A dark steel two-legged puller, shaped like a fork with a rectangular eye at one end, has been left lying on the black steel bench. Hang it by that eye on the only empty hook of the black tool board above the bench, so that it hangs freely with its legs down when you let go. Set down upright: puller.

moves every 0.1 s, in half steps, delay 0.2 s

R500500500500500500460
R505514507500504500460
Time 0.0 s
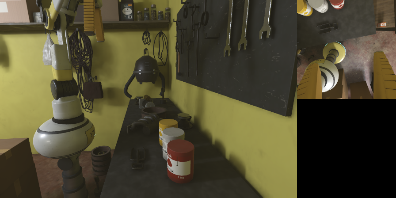C512 R449476399500600500505500400111e372437474

R512534521500510500460
R522558535500516500500
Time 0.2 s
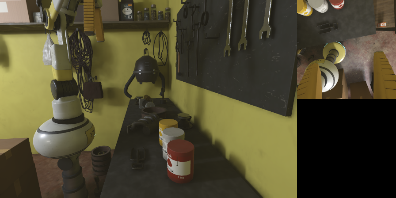C512 R449477399500600500504500400111e372437474

R528578544500524500460
R530590548500528500460
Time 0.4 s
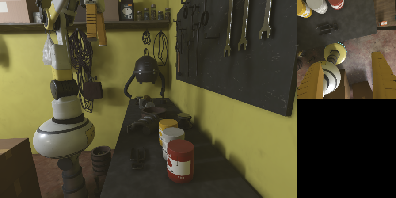C512 R451483403500600500498500400079e370437476

R530594548502532498461
R530594548502534498500
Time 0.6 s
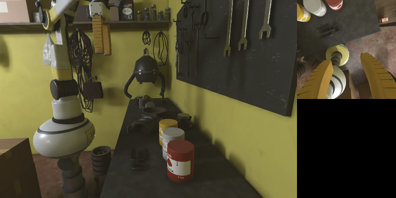C512 R455493408499600499487499401049e368437477

R530596546502538498500
R528592544500538500500
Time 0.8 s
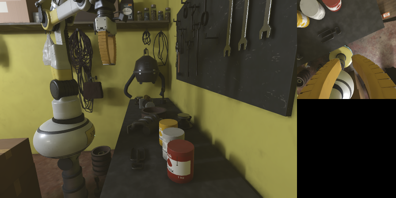C512 R458504413500600500474499403025e367437478

R525590541500538500500
R523592539502538498500
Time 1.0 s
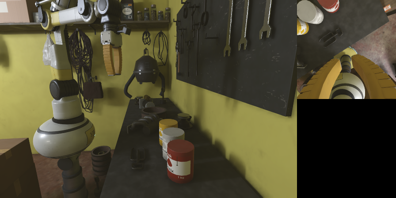C512 R461514418500600499460499408025e367437477

R524590537502538498500
R524590535502538498500
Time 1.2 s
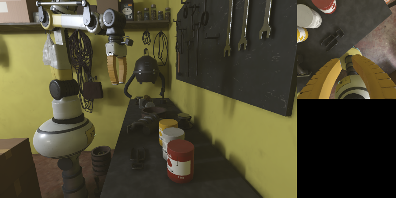C512 R464524422500600499448499415025e369437476

R522590535502538498500
R520590532500538500500
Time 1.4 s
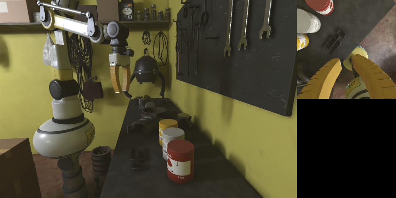C512 R466534426500600500436500423025e372437474

R518590532500538500500
R519588530502538498500
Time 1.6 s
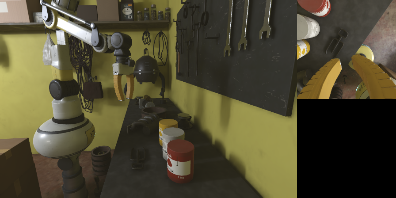C512 R468544430500600499425499433025e377437472

R517590528502540498500
R516592525502538500500
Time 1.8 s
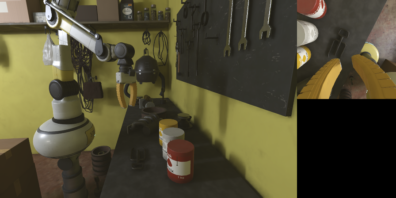C512 R471554433500600500417500445025e383438470

R516596523500538500500
R516598521500538500500
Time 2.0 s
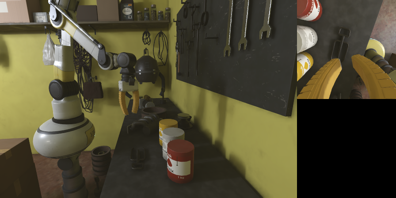C512 R472564436500600500409500458025e391439467

R512602521502538500500
R511598518502534500500
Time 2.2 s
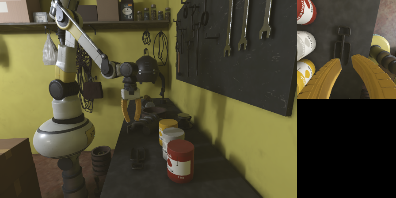C512 R474575438500600499404500471025e400442465

R508584512500526500500
R505564507500520500500
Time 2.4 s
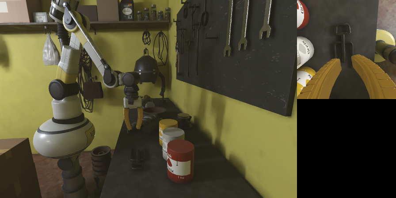C512 R475586440500600500401500484025e411447462

R501542504502512500500
R502526502502506500500
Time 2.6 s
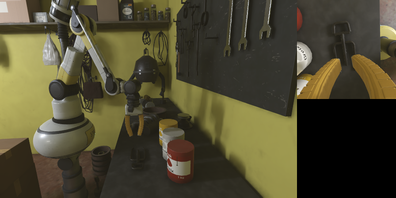C512 R476594441500600499400500492025e418451460

hold
hold
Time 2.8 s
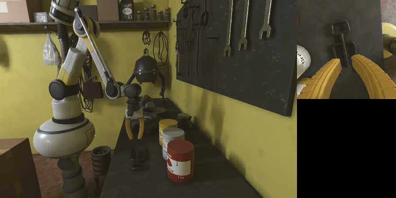C512 R476597441500600500400500495025e421452459

hold
hold
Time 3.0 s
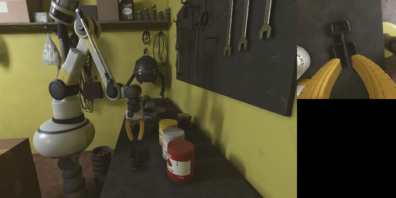C512 R476597442500600500400500495025e421453459

R500506500
R500518500e500518500
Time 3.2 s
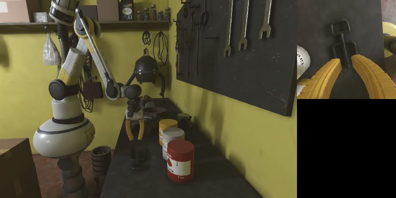C512 R476597442500600500400500495025e421453459

R500534500e498534502
R500548500e502546498
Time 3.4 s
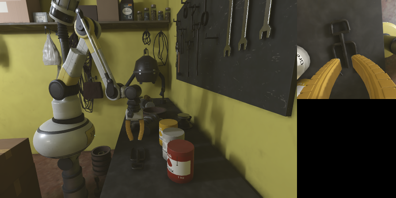C512 R476599442500600500400500495025e421454459

R500550500e506546499
R500540500e502540500
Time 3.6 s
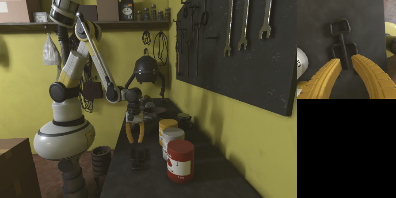C512 R476604442500600500400500495025e422459459

R500536500e496538501
R498534500e491538502
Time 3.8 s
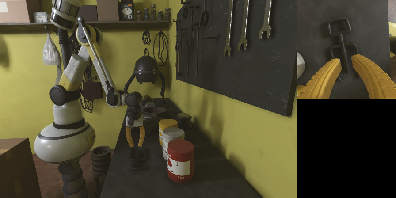C512 R476609441500600500400500495025e422464459

R500522500e489526504
hold
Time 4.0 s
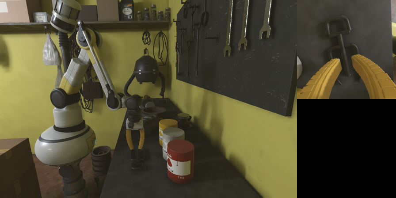C512 R476613441500600500400500495025e421468459

hold
hold
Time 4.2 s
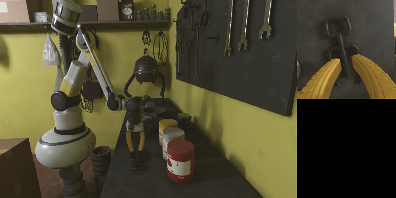C512 R476614442500600500400500495025e420469459

hold
R502504500
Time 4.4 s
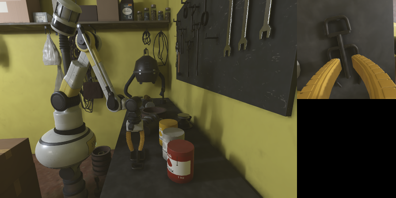C512 R476614442500600500400500495025e421469459

R508518500
R514536501
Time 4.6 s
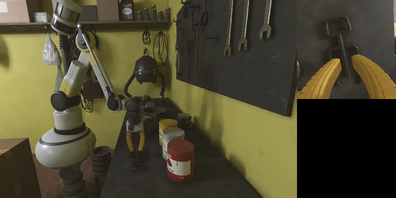C512 R476614442500600500400500495025e421469459

R512542500
R504538501
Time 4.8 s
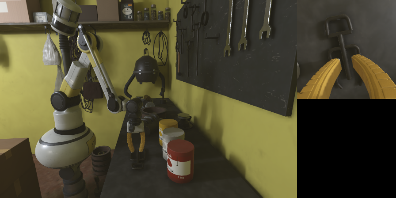C512 R478618442500600500400500495025e425472458

R500534500
R500530500
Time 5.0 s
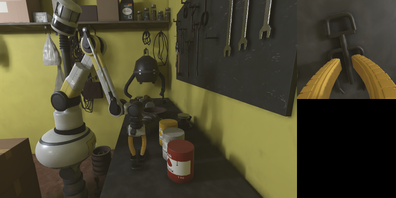C512 R478622442500600500400500495025e428475457

R500524500
R500516500
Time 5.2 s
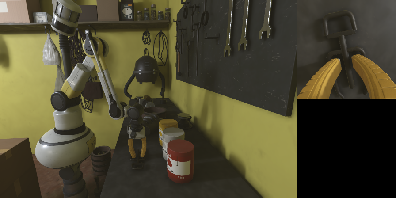C512 R478626442500600500400500495025e431478456

R500510500
R500510500500498500490
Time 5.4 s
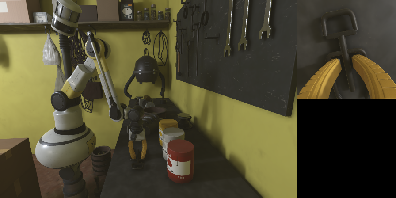C512 R478627442500600500400500495025e432479456

R500508500500498500490
R500508500500500500490
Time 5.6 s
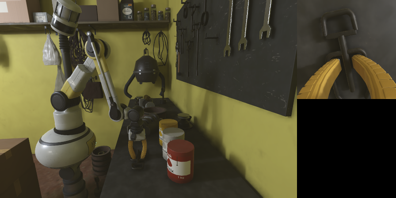C512 R478627442500600500400500495025e432479456

R502510500500500500490
R502508500500500500491
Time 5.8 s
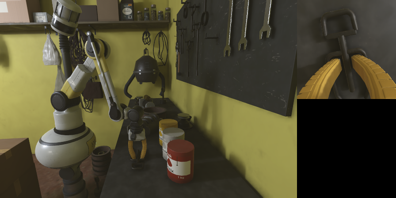C512 R478627442500600500400500495018e432479456

R502508500500500500491
R502508500500500500491
